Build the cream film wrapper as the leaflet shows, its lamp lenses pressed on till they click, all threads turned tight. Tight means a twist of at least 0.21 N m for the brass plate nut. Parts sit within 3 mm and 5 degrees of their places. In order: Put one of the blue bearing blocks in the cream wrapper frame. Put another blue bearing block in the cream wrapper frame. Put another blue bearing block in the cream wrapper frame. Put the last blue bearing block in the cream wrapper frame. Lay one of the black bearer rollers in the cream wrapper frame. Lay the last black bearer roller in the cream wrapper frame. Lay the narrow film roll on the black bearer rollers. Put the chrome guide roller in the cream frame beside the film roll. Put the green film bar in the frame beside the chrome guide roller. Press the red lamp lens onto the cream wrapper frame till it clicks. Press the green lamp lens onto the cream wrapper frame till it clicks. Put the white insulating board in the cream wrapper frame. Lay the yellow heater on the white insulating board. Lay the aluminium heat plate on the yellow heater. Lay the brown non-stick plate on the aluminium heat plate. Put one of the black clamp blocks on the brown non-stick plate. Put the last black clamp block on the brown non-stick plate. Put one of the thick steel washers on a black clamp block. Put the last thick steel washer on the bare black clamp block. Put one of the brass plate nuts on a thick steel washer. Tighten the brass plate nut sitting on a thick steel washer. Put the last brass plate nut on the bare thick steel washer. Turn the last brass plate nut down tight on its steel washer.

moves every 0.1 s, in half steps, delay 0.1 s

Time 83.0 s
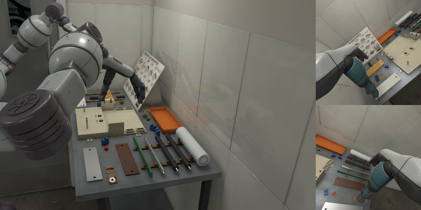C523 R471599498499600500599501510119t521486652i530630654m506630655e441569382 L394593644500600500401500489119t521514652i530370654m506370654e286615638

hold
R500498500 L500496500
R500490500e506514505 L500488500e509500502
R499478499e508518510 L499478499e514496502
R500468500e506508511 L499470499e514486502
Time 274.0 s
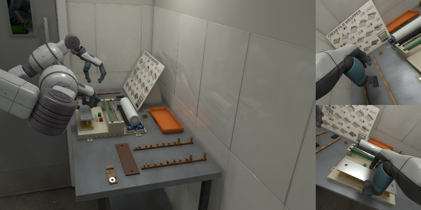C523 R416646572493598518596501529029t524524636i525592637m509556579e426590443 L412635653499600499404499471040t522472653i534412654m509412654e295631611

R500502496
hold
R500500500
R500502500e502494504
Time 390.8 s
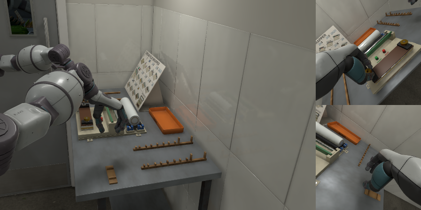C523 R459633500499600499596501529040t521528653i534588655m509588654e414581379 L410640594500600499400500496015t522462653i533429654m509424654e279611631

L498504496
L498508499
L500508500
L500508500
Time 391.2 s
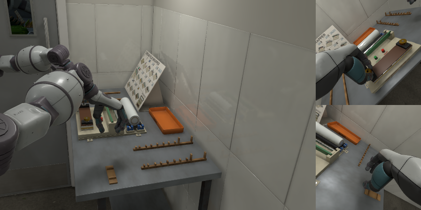C523 R459633500499600499596501529040t521528653i534588655m509588654e414581379 L409641593500600499400500496015t522462653i533429654m509424654e278612631

L500510500
L500512500
L502500501t501476492i498509497m500512495
hold
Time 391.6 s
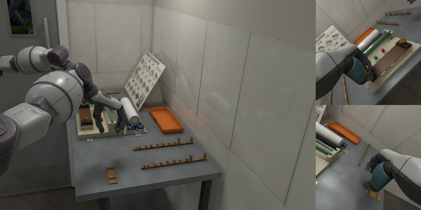C523 R458633500499600499596501529040t521528653i534588655m509588654e414581379 L410642593500600499400500496015t522462653i533429653m509424654e278612631

hold
hold
hold
hold
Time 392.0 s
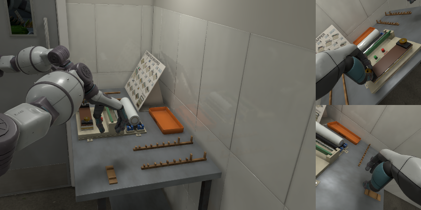C523 R459633500499600499596501529040t521528653i534588655m509588654e414581379 L410642593500600499400500496016t522462653i533428654m509423654e278612631

hold
hold
L500496500t501476492m499513494
L498494499498500499500
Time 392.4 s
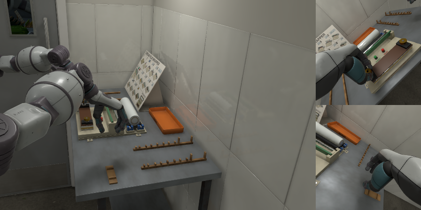C523 R459633500499600499596501529040t521528653i534588655m509588654e414581379 L410642593500600499400500496016t521462653i533428654m509423654e278612631

hold
hold
L500506500
L500510500
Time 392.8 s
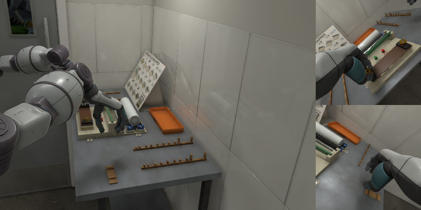C523 R459633500499600499596501529040t521528653i534588655m509588654e414581379 L410641593500600498400500496016t521462653i533429654m509423654e278612631

L500510500
L500510500
L500510500
L498508499
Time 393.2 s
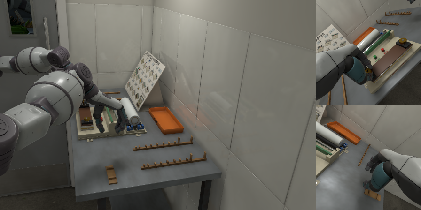C523 R459633500499600499596501529040t521528653i534588655m509588654e414581379 L410643593500600498400500497016t521462653i533429654m509423654e277612631

hold
hold
R498500503500498500500t500501500 Lt501478493i499509497
R488500521500488500500 Lt500489497i499504498m499507497
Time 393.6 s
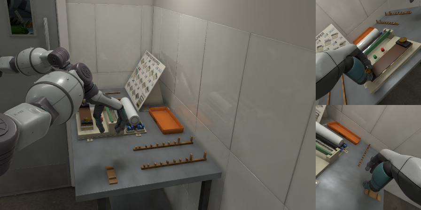C523 R459633500499600499596501529040t521528653i534588655m509588654e414581379 L410644593500600499400500496016t521462653i533428654m509423654e277613630

R478500542500478500500t501506499i500497499m500497499 Lt500501500i499500500m500501500
R468500558500470500500t500501500i500498500m500499500 Li500499500m500499500
R464500565500464500500t500502500m500499500e517502531
R465500568502464501500t500508499i499496500m500496499e518498533 Lt500501500i500499500m500499500
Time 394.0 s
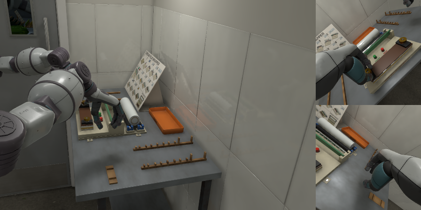C523 R453633510499600498589501546035t522531653i534586654m509587654e416582383 L410644593500600499400500496019t521464653i533427654m509421654e277613630

R465498568502464501500t500499500i500499500m500499500e518500536 L499496502i500499500
R463500567502464501500t500501500i500498500m500499500e517502538 L499472502t500505500i500494500m500495500
R463502567502464501500t500496501i500501500m500501501e518504541 L501446505t500502500i500494500m500498499
R465498568502464501500i500501500e517500542 L514432524500496500500t501504500i500491500m500496499
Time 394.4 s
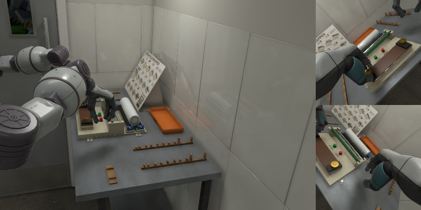C523 R445633525499600498573502568032t522533653i534584654m509585654e420583391 L409640594500600499400500496025t521466653i533423654m509418654e277612631

R465500568502464501500e518500545 L527438546499494502500t501506500i500491500m500494500
R467500569502464501500t500499500e518498548 L537448563499490502500i500493500
R466502566502464501500e517498550 L543460574500488500500
R466500566502464501500e518496552 L546462580500488500500i500498500
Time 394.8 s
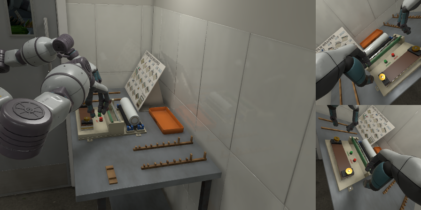C523 R438633540500600498551502586034t521531653i533585654m509585655e424582401 L416628604499600498400499491039t521472653i533413654m509412654e284607635

R465500568502464501500 L545464582500488500500
R465500568502464501500 L545464582501486498500
R465498568502466501500 L546464580503486499500
R463500567502466501500 L546466580502488501500
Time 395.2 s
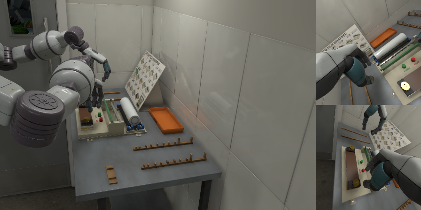C523 R430633554500600499526501597034t521531653i533585654m509585655e428582414 L426620622500600498402499481041t521473653i533412654m509411654e293604638

R466500566502464501500 L545466577500488500500
R466500566502464501500e512488567 L540468570501490498500
R465500568502464501500 L534474561503490499500
R463500567500464500500 L523482544503492499500
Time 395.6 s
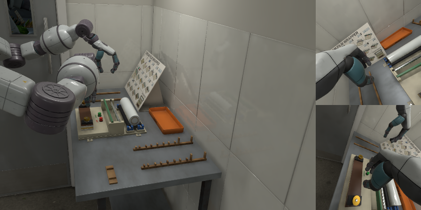C523 R423634569500600499499501600035t521531653i533585654m509585655e431580428 L435613638499600498404498473041t521473653i533412654m509411654e303600639

R464500565500464500500 L514488527
R465500563502464501500 L506492513501498498500
R467500560502466501500
R471500553500466500500
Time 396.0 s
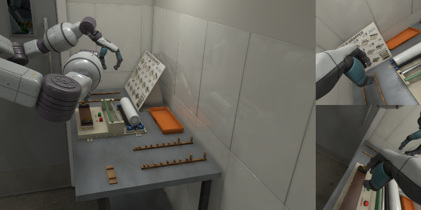C523 R415634583500600499472500596035t521531653i533585654m509585655e431579445 L438610644499600498405499470041t521473653i533412654m509411654e308598640

R476502546500466500500
R481510537502480501500
R485516530e493504533
R493512517500500500500
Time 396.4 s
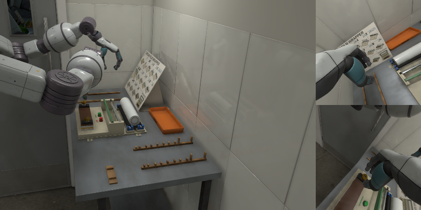C523 R410635593499600500454500589035t521531653i533585654m509585655e429580458 L438610644499600499405499470041t521473653i533412654m509411654e307598640

hold
hold
hold
R500516500500516500500t500498500i500502500m500502500
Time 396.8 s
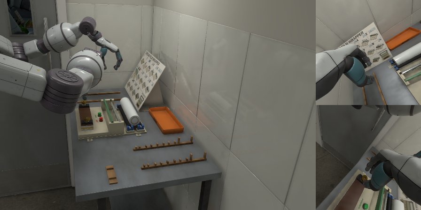C523 R409636594499600500454500589035t521531653i533585654m509585655e429580461 L438610643499600499405499470041t521473653i533412654m509411654e307598640

R499530502500530500500t500497500i500503500m500503500
R497536501500532500500
R500530500500526500500
R498528499500514500500 L500500500
